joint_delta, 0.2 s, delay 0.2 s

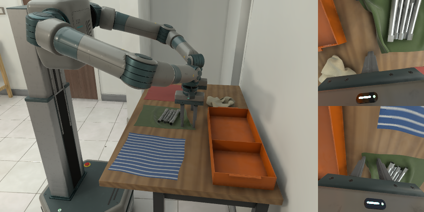R joints 77 23 -100 86 79 -73 -23, 630 -90 14, 0 3 -100, -100 4 0, 43. L joints 74 22 -94 81 -103 77 -30, 649 88 12, -1 -2 -100, -100 3 1, 0. Torso joints 773. Base. Camera 639 -1117 625, -13 88 -45, 99 14 -1

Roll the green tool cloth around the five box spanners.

R499500500499501501498501 L515507497558493524551500 B500500500
